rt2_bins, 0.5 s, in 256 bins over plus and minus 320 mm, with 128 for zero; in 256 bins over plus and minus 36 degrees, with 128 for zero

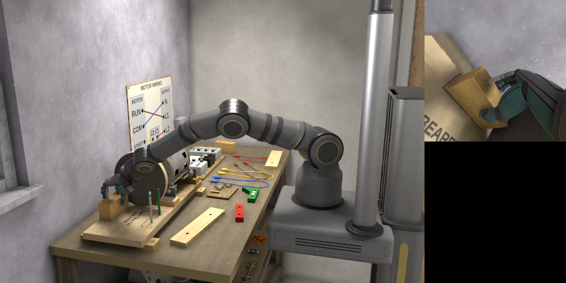R 708 49 91, 19 -26 -95, 98 -2 20, 42, tips 13 10 105, 18 64 105, 4 65 105. Base. Camera 21 1136 612, 29 -92 -26, -96 -29 -2

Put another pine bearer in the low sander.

0 128 128 128 128 128 128 62 128 122 128 128 134 128 128 133 128 128 128 128
